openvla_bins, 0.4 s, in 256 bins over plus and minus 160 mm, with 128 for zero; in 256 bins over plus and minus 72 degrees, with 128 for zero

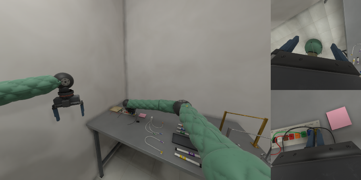R -22 264 1057, 31 61 73, 89 9 -45, 8. L -376 153 528, -1 96 27, 90 -11 41, 110. Camera 585, 0 -96 -27

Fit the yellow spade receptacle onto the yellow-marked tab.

128 131 128 129 128 129 0 128 128 128 128 128 128 255
